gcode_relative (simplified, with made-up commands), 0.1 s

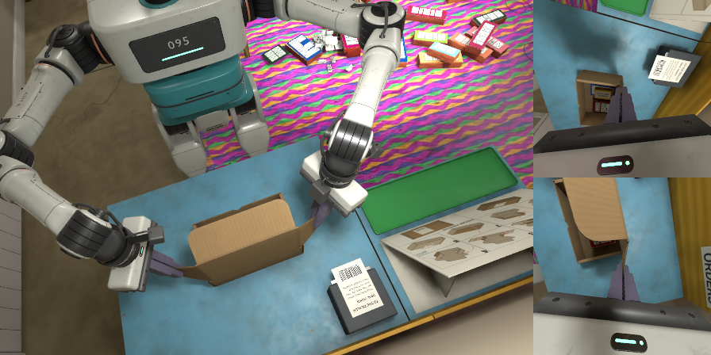R 587 -157 180, 10 22 -97, 94 -33 2, 2. L 579 171 180, 11 -23 -97, 93 36 2, 2. Base. Camera 811 48 917, -45 6 -89, 30 95 -9

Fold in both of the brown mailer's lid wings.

T1 G91 G1 X-6.7 Y2.9 Z-0.4 A0.5 B-0.9 C-6.5 S3.8
T2 G91 G1 X-6.5 Y-3.4 Z-0.4 A-0.3 B-0.9 C6.7 S3.8
